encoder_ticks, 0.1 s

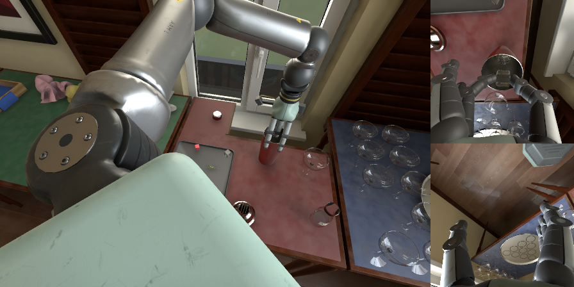R joints -10 123 -1 102 -70 29 20, 423 -541 1082, 0 0 -100, 0 100 0, 126, tips 0 -75 145, 23 74 147, 0 74 147, -23 74 147. L joints 104 43 -118 93 -72 10 -9, 558 289 935, -1 0 -100, 84 54 -1, 19, tips 0 21 144, 23 -81 144, 0 -16 146, -23 -77 145. Torso joints 761. Base. Head 52 53. Camera 100 57 1479, 37 47 -80, 79 -62 0
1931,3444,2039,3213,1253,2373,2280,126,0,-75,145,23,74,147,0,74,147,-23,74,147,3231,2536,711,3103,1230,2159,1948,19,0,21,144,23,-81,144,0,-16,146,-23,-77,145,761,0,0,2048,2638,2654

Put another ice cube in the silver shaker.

1930,3444,2039,3213,1253,2373,2280,126,0,-75,145,23,74,147,0,74,147,-23,74,147,3233,2537,712,3105,1229,2159,1949,4,0,17,143,23,-80,145,0,-11,144,-23,-77,145,761,0,0,2048,2638,2654
